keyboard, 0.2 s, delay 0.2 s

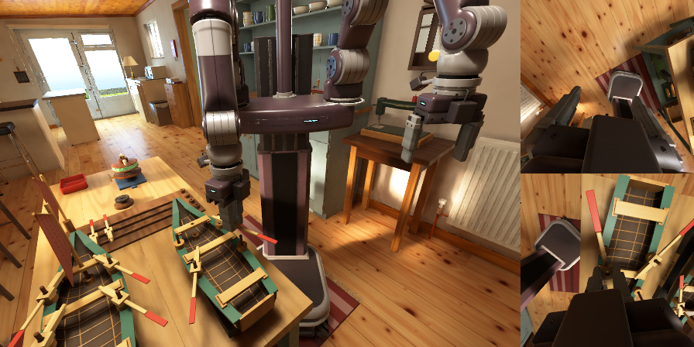R -85 348 436, -2 100 -3, -54 -3 -84, 21. L 351 210 453, 0 100 0, -100 0 4, 94. Base. Camera 519, -3 46 89, 100 6 0

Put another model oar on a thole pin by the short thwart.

R> d1 f3 s1 q1 x8
